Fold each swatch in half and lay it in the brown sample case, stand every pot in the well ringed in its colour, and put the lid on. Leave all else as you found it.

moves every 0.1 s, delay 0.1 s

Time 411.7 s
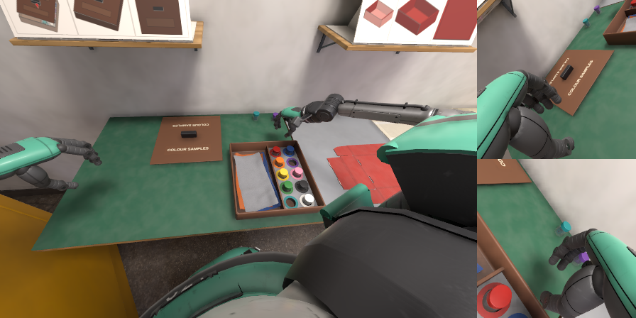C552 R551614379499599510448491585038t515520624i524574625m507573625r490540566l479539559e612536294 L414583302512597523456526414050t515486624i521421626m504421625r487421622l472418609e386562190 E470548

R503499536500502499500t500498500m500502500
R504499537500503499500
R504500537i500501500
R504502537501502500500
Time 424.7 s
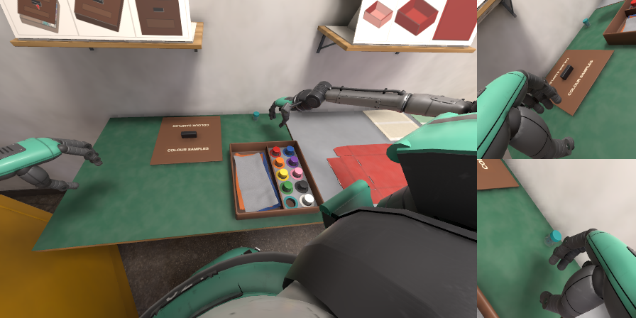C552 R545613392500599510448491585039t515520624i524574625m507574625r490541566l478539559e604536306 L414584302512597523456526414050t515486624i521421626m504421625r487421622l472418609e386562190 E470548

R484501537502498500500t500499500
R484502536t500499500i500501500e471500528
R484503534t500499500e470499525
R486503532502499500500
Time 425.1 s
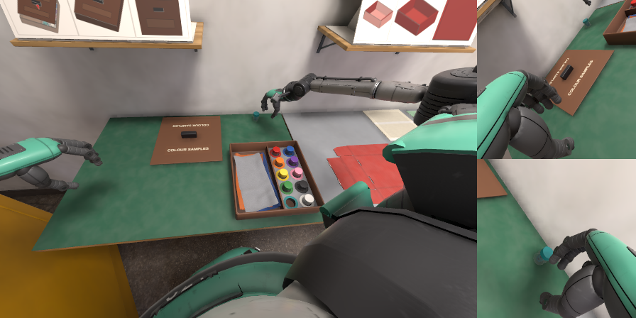C552 R538613407499599511446490584041t515519624i524575625m507575625r490541566l478539559e592536317 L414583302512597523456526414050t515486624i521421626m504421625r487421622l472418609e386562190 E470548

R488504529
R490506524
R491507521501499500500
R492510519
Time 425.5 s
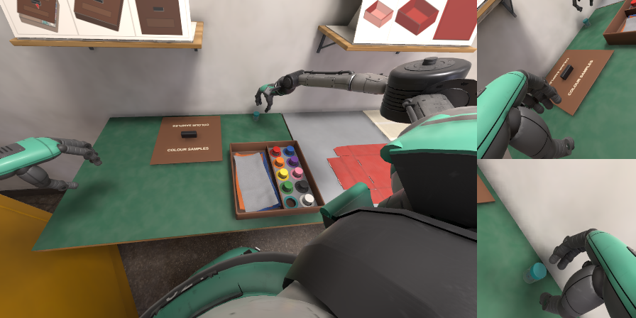C552 R534615417499599512445489583041t515519624i524575625m507575625r490541566l478539559e584539322 L414583302512597523456526414050t515486624i521421626m504421625r487421622l472418609e386562190 E470548

R493515516
R494518513501500500500
R496518511
R497514508
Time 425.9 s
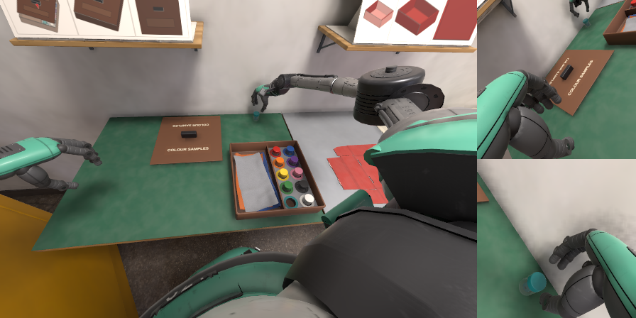C552 R531621424499599513444489582041t515519624i524575625m507575625r490541566l478539559e574544326 L414583302512597523456526414050t515486624i521421626m504421625r487421622l472418609e386562190 E470548

hold
hold
R501499500
hold
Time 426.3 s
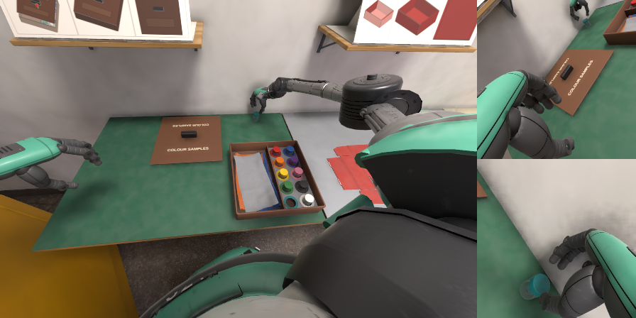C552 R530624426499599514444488582041t515519624i524575625m507575625r490541566l478539559e570548327 L414583302512597523456526414050t515486624i521421626m504421625r487421622l472418609e386562190 E470548

hold
R500503500
R500508500
R500512500
R500513500
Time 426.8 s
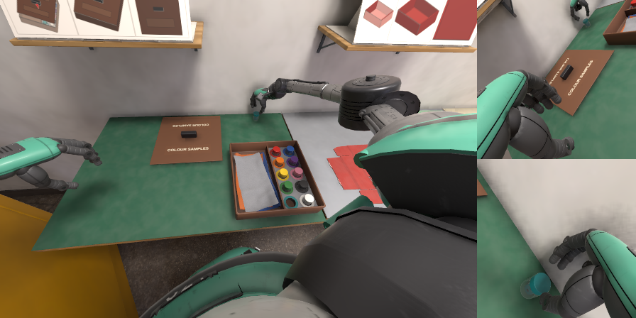C552 R530626426499599514444488582041t515519624i524575625m507575625r490541566l478539559e570549327 L414583302512597523456526414050t515486624i521421626m504421625r487421622l472418609e386562190 E470548

R501511500
R500510499
R500506500
hold
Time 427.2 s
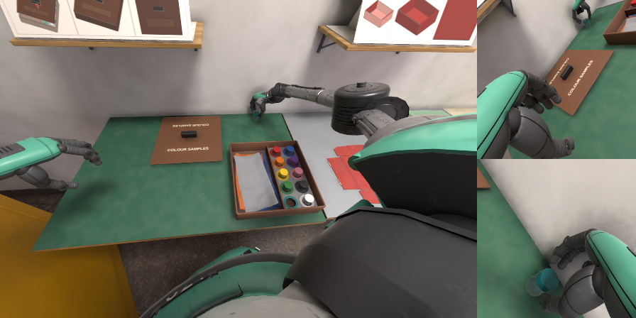C552 R530631426499599514444488582041t515519624i524575625m507575625r490541566l478539559e567552327 L414583302512597523456526414050t515486624i521421626m504421625r487421622l472418609e386562190 E470548

hold
Rt500503500i500497500m500498500
Rt500505500i500495500m500495500
Ri500495500
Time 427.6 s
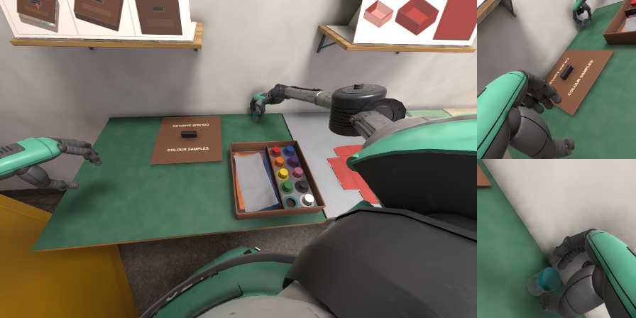C552 R530631426499599514444488582037t515521624i524573625m507573625r490541566l478539559e567553327 L414583302512597523456526414050t515486624i521421626m504421625r487421622l472418609e386562190 E470548

Rt500504500i500495500m500495500
Rt500504500i500495500m500495500
Ri500495500m500495500
Rt500504500i500497500m500495500
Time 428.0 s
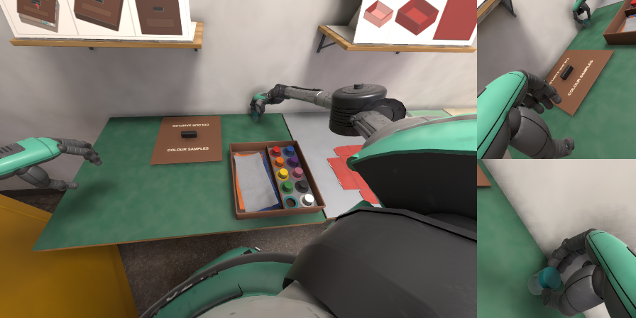C552 R530631426499599514444488582027t515525624i524567626m507566625r490541566l478539559e567553327 L414583302512597523456526414050t515486624i521421626m504421625r487421622l472418609e386562190 E470548

Rt500499500i500500499m500495500
R500500499t500503499i499497499m499499499
Rt501508498i499495499m499498499r500500498l501500499
Rt501510498r500500497l501500497
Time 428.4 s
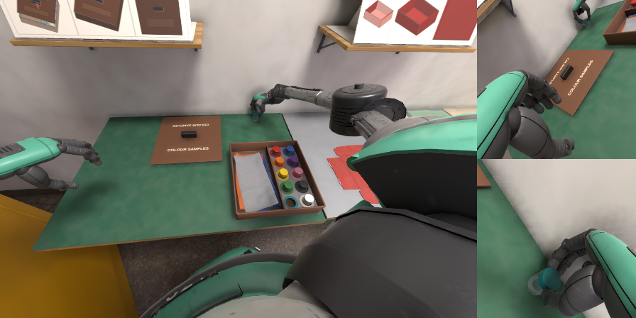C552 R530631426499599514444488582026t515525624i524566625m506565625r490541566l479539559e567553327 L414583302512597523456526414050t515486624i521421626m504421625r487421622l472418609e386562190 E470548

Rm500498499
Ri499495499m500497499r499500497
Ri499494499r499500497l500500498
Rl500500498
R500498500r500500497l501501498
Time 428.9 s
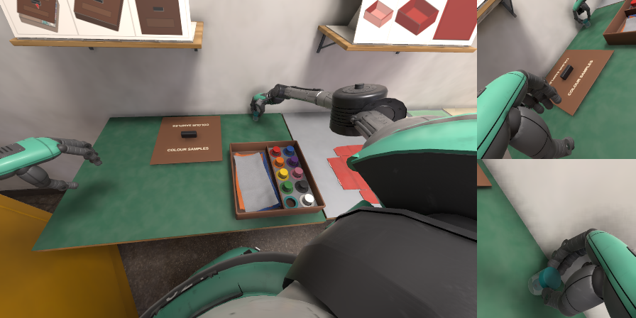C552 R530631426499599514444488582025t515526624i524566626m506565625r490540562l479539556e567553327 L414583302512597523456526414050t515486624i521421626m504421625r487421622l472418609e386562190 E470548

R500491500t500509498l501501498
R500483500r500501497l500501498
R500477500m500497499l500500498e511483501
R500475498500499500500t501510498r500501498l500501498e512482500
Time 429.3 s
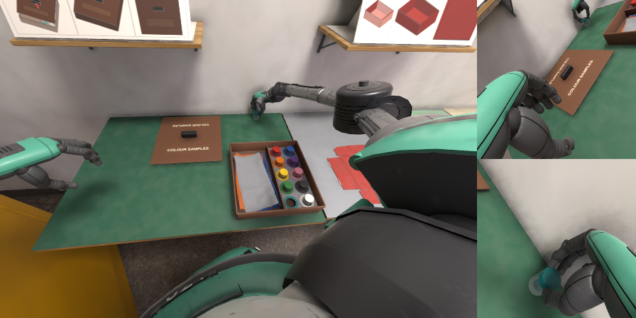C552 R530628426499599514444488582025t515526624i523566626m506565625r490541559l479540553e569551327 L414583302512597523456526414050t515486624i521421626m504421625r487421622l472418609e386562190 E470548

R501474492500498500500i500494498r500501498e519480497
R502474485500497500500m500496499l500501499e526479493
R503479477500496500500r500501499e530482490
R503483473500494501500t501511497i499493498r500501499e531485486
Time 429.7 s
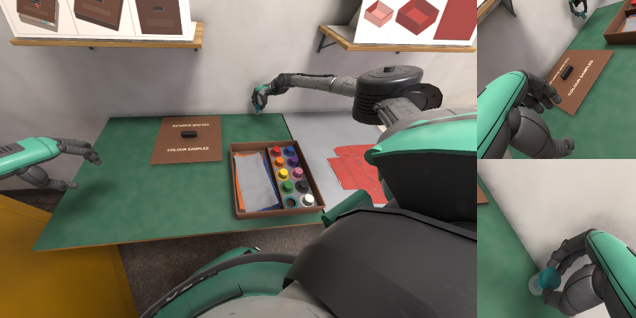C552 R531618423499599514443488581025t514526624i524566625m506565625r490542557l478541551e576542326 L414583302512597523456526414050t515486624i521421626m504421625r487421622l472418609e386562190 E470548

R504488470500492501500m500496498
R505492468500490500500
R506494465499489500500t501511498
R508494463499488500500
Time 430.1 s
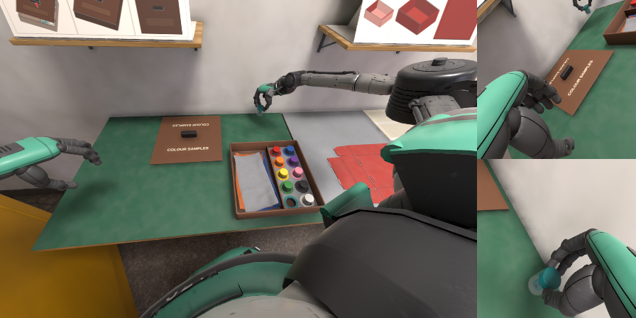C552 R532613411497599514435487575024t514526624i524566625m506564625r490543556l478542551e589538319 L414583302512597523456526414050t515486624i521421626m504421625r487421622l472418609e386562190 E470548

R510495460499487500500
R510495458500486500500
R511497455500486500500
R512497454500486500500
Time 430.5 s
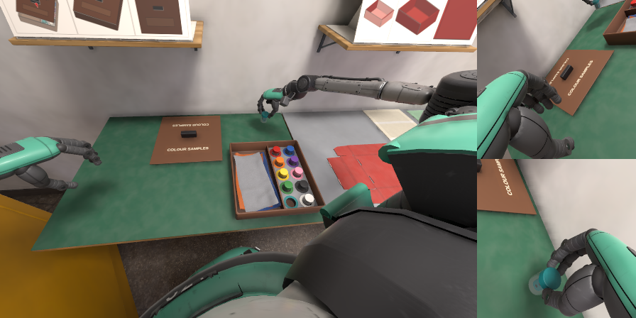C552 R536611395495599513423488562024t514525624i524566625m506564625r490543556l478542551e601537309 L414583302512597523456526414050t515486624i521421626m504421625r487421622l472418609e386562190 E470548

R512498453499486500500
R512499453499486500500
R511500454499486500500
R511501454499485500500
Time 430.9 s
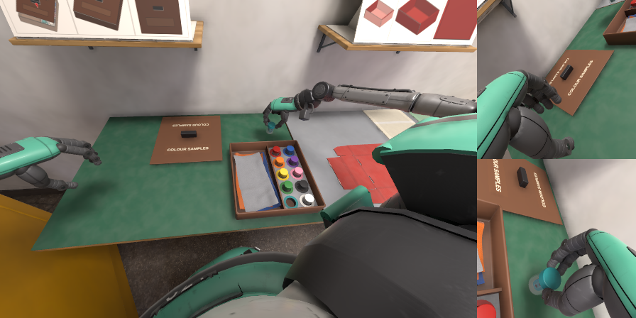C552 R541609374492599512411487544024t514525624i524566625m506564625r490543556l478542551e612535294 L414583302512597523456526414050t515486624i521421626m504421625r487421622l472418609e386562190 E470548

R511501454499485500500e515500470
R511502455500485500500e513502469
R510502456500486500500e511502470
R510503456499486499500
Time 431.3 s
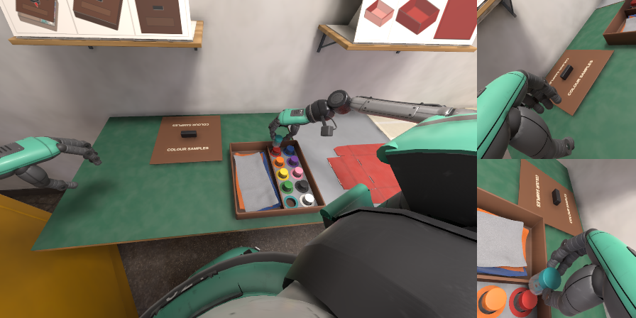C552 R544610357490599511405487528024t514526624i524566625m506564625r490543556l478542551e617535284 L414583302512597523456526414050t515486624i521421626m504421625r487421622l472418609e386562190 E470548

R510503457499486500500
R510504457499487500500
R508503459499488500500
R507503460499489499500t502512497i498493498m500497499
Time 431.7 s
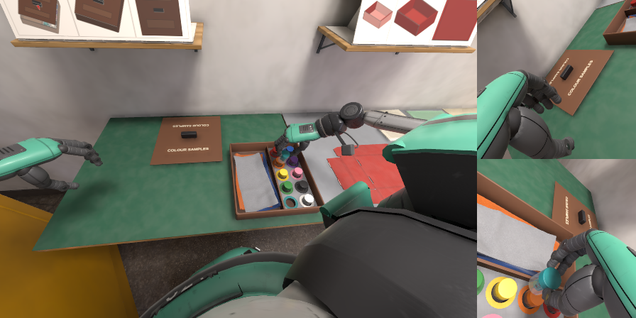C552 R548611340488599509401487510024t514526624i524566625m506564625r490543556l478542551e620535272 L414584302512597523456526414050t515486624i521421626m504421625r487421622l472418609e386563190 E470548

R507503460500491500500
R507504459500493500500
R506504460499495500500
R505504464499495500500e499496472
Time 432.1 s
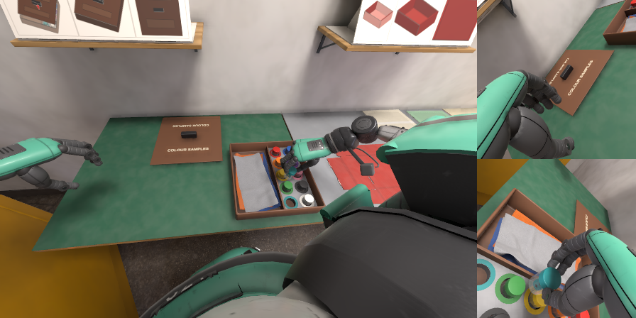C552 R550612323487599507401488497024t515526624i523566625m506564625r490543556l478542551e621533260 L414584302512597523456526414050t515486624i521421626m504421625r487421622l472418609e386562190 E470548

R504505470499495500500e498499478
R503507477500496500500
R503511483
R502515487499499500500
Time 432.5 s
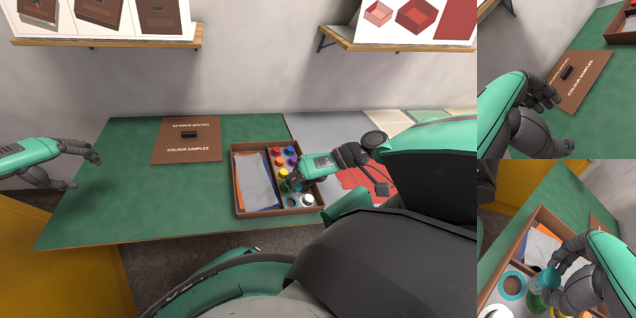C552 R552614310487599506401488490024t515526624i523566625m506564625r490543556l478542551e621532250 L414583302512597523456526414050t515486624i521421626m504421625r487421622l472418609e386562190 E470548

R501520491
R501521495
R500514498
R500505499
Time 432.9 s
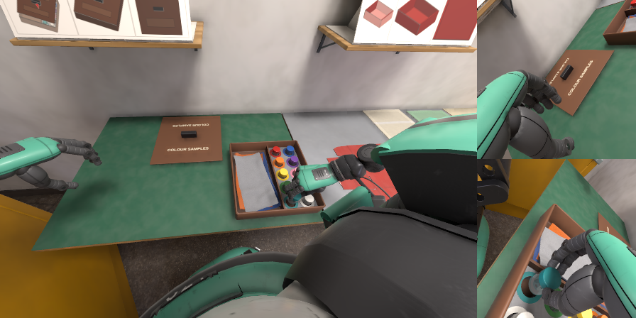C552 R553622306487599505401487490024t515526624i523566625m506564625r490543556l478542551e621532251 L414583302512597523456526414050t515486624i521421626m504421625r487421622l472418609e386562190 E470548

hold
hold
R500500501498500498500
R499502502496500497500
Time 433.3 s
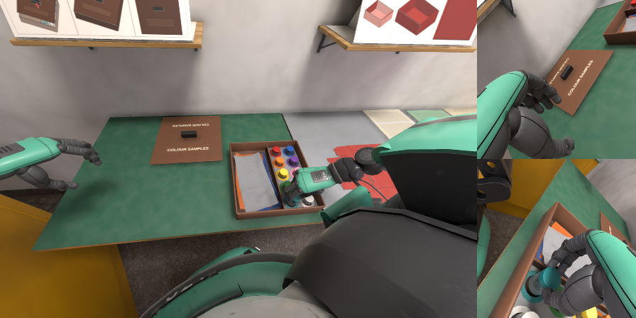C552 R553623306487599505401488490024t515526624i523566625m506564625r490543556l478542551e621532252 L414583302512597523456526414050t515486624i521421626m504421625r487421622l472418609e386562190 E470548

R499503502496500497500
R499503501498500499500
R500503500
R500503500
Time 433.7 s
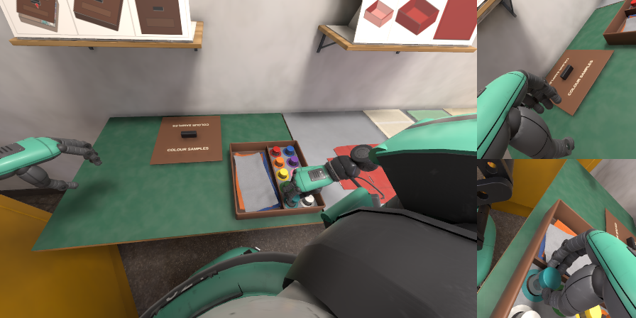C552 R553624306490600501401490490024t515526624i523566625m506564625r490543556l478542551e621532256 L414583302512597523456526414050t515486624i521421626m504421625r487421622l472418609e386562190 E470548

R500505500
R500507500
R500507500
R500506500
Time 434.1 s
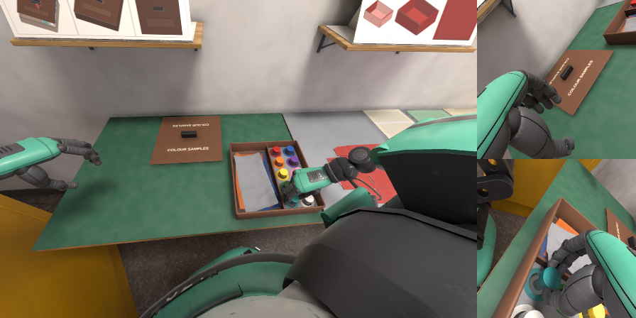C552 R553626306490599501401490490024t515526624i523566625m506564625r490543556l478542551e621533257 L414583302512597523456526414050t515486624i521421626m504421625r487421622l472418609e386562190 E470548

hold
hold
hold
Rt500506499i500496499m500499500
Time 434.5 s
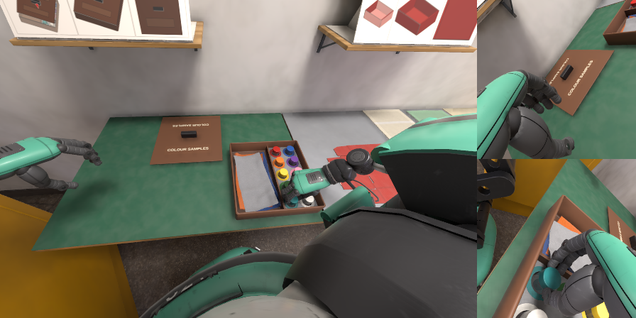C552 R553628306490599501401490490024t515526624i523566625m506564625r490543556l478542551e621533258 L414583302512597523456526414050t515486624i521421626m504421625r487421622l472418609e386562190 E470548

Rt499500500i500499500m500499500
Rt500499500i500501500m500501500
Rt500499500i500502500m500502500
Rt501498500i500503500m500503500
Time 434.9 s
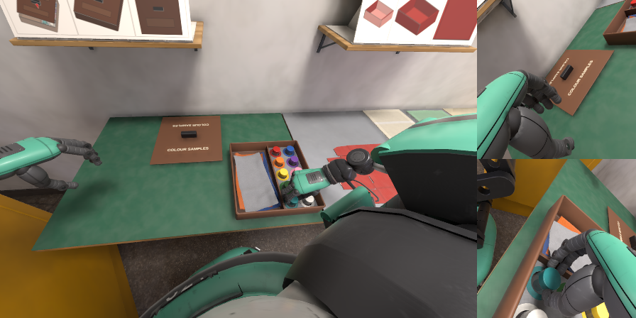C552 R553628306490599501401490490027t514524624i524567625m506565625r490543556l478542551e621533258 L414583302512597523456526414050t515486624i521421626m504421625r487421622l472418609e386562190 E470548

Rt501497500i500503500m500503500
Rt500498500m500503500r500500501l500500501
Ri500502500m500503500r500500503l500499504
Rt500501500r500499504l500499503
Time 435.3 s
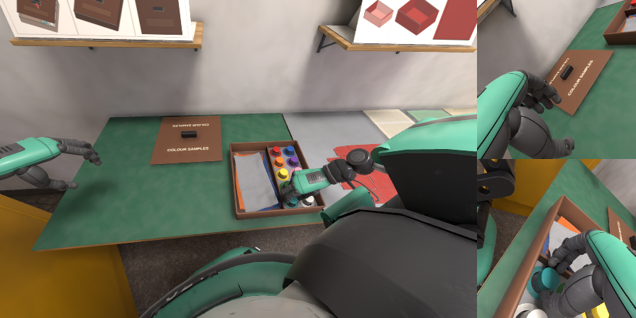C552 R553628306490599501401490490033t515522624i524570625m506569625r490542556l478542551e621533258 L414583302512597523456526414050t515486624i521421626m504421625r487421622l472418609e386562190 E470548

Rr500498507l501498505
Rm500501500r500499504l500499503
Rr500501503l500500503
Rr500500502l500500502
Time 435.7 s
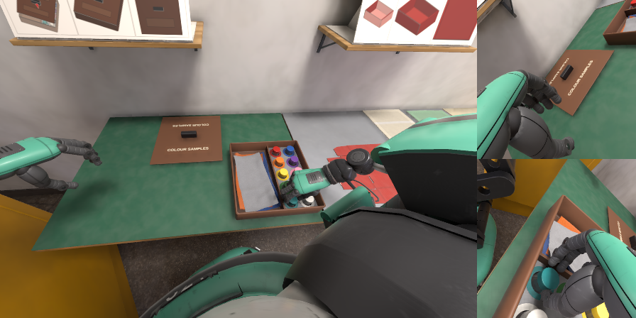C552 R553628306490599501401490490034t515523624i524571625m506571625r490541563l478540557e621533258 L414583302512597523456526414050t515486624i521421626m504421625r487421622l472418609e386562190 E470548

Rr500499503
hold
R500496500l501500501
R500488500
R500482500
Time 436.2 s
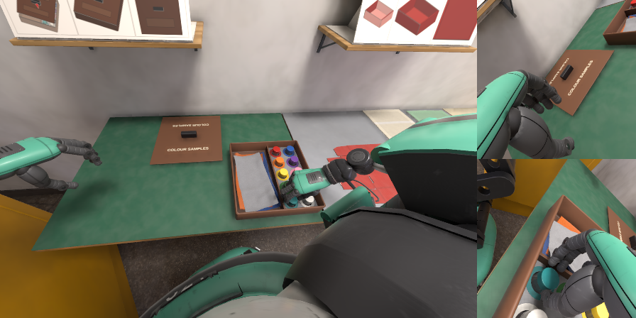C552 R553627306490599501401490490034t515523624i524571625m506571625r490540566l478539558e621533258 L414583302512597523456526414050t515486624i521421626m504421625r487421622l472418609e386562190 E470548

R499480501500501500500
R499480507501502500500
R498481514501503501500
R497483522502505501500
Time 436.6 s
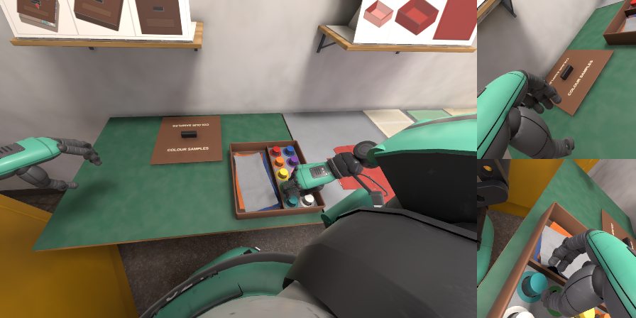C552 R552620307490599502401490491034t515523624i524571625m506571625r490540566l479540559e621531254 L414583302512597523456526414050t515486624i521421626m504421625r487421622l472418609e386562190 E470548

R495486526502506500500
R494489529501507500500t500499500
R492491530500508500500
R489492531500510500500i500501500m500501500
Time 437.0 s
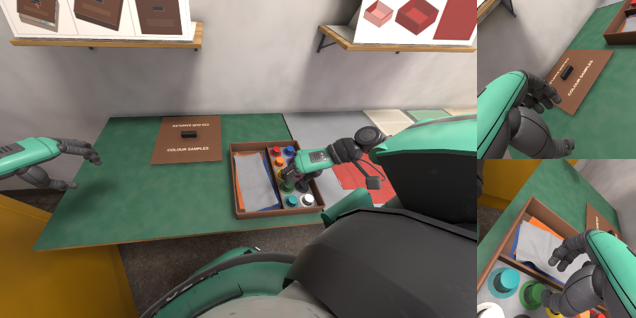C552 R551614317490599505401490499034t515522624i524571625m506571625r490540566l479540559e621531257 L414583302512597523456526414050t515486624i521421626m504421625r487421622l472418609e386562190 E470548

R487493533500511499500e499503524
R484494534500512499500t500499500i500501500m500501500
R481495536500512499500m500501500
R479495536500513499500t500499500i500501500m500501500
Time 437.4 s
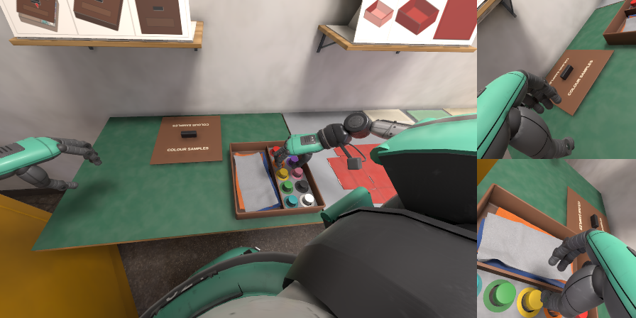C552 R546611331492600505401491514035t515522624i524572626m506572625r490540566l479540559e621532268 L414583302512597523456526414050t515486624i521421626m504421625r487421622l472418609e386562190 E470548

R478496536500513499500t500499500
R477497533500513500500t500499500i500501500m500501500
R475498531500514500500t500499500i500501500
R473498528499514500500t500498500i500501500m500501500
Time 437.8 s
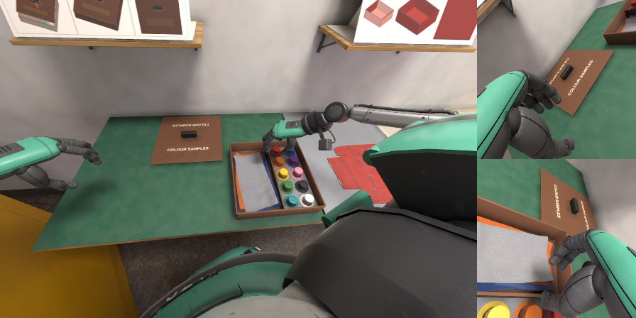C552 R537610345494600505405493531037t515521624i524573626m506573625r490540566l479540559e617532282 L414583302512597523456526414050t515486624i521421626m504421625r487421622l472418609e386562190 E470548

R471499526499515500500m500501500
R469500525499515499500i500501500m500501500
R466500523499515499500m500501500
R463499521499516500500t500499500i500501500m500501500
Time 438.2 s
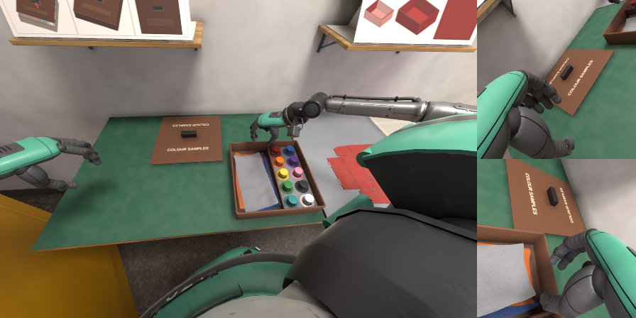C552 R525610356496600505414494550040t515519624i524574626m506574625r490540566l479540559e611534295 L414583302512597523456526414050t515486624i521421626m504421625r487421622l472418609e386562190 E470548

R460500520499516500500i500501500
R459500519499516500500t500499500i500501500m500501500
R458500518499516500500i500501500e466506534
R459501517499515500500
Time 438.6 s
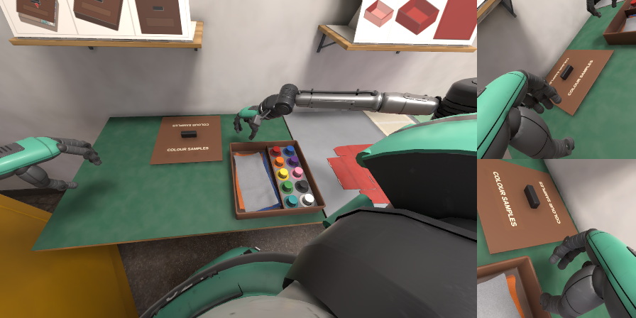C552 R509610365497600503426496567042t515518624i524575626m506575625r490540566l479540559e601539309 L414583302512597523456526414050t515486624i521421626m504421625r487421622l472418609e386562190 E470548

R459500517499515499500
R460502515499515499500
R461501514499515500500
R462502514499514500500
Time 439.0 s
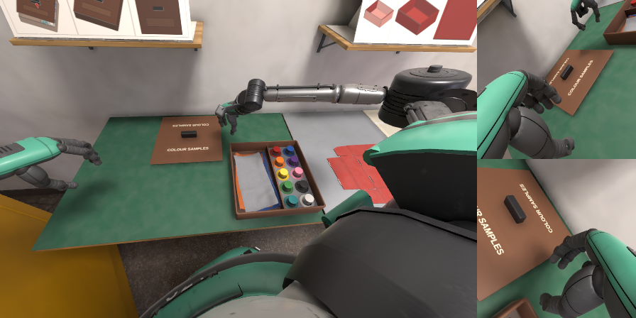C552 R493611372499600502442498582043t515518624i524576626m506576625r490540566l479540559e585541322 L414583302512597523456526414050t515486624i521421626m504421625r487421622l472418609e386562190 E470548

R463502514499513500500
R463504513500512500500
R464506512500511500500e456505511
R465508511500511500500
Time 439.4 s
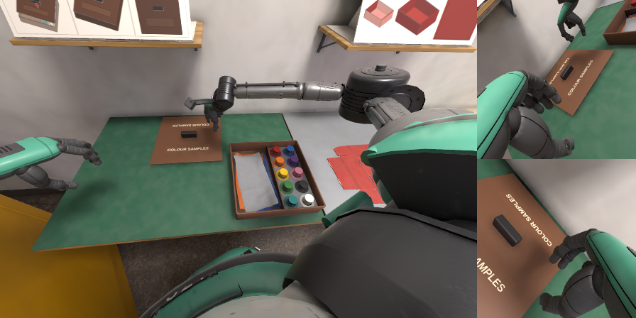C552 R475612378499600501460499592043t515518624i524576626m506576625r490540566l479540559e563545330 L414583302512597523456526414050t515486624i521421626m504421625r487421622l472418609e386562190 E470548

R467509511500510500500
R469510509500510500500
R472510508500510500500
R475510507500509500500
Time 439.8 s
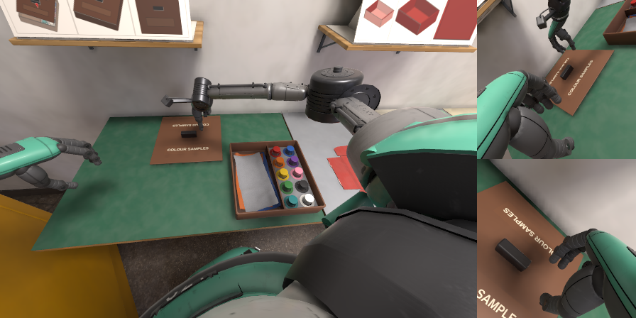C552 R463616382500600500472500596043t515518624i524576626m506576625r490540566l479540559e549548331 L414583302512597523456526414050t515486624i521421626m504421625r487421622l472418609e386562190 E470548

R478510506500508500500
R481511505500507500500
R483514504500506500500
R486516504501504500500
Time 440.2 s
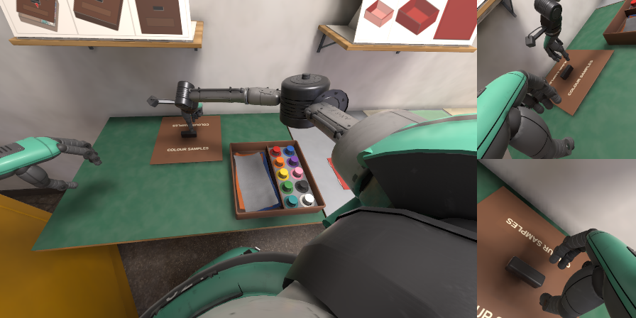C552 R454620385500600499484501599043t515518624i524576626m506576625r490540566l479540559e535551329 L414583302512597523456526414050t515486624i521421626m504421625r487421622l472418609e386562190 E470548

R488517503501503500500
R492513502500503500500
R496507501
hold
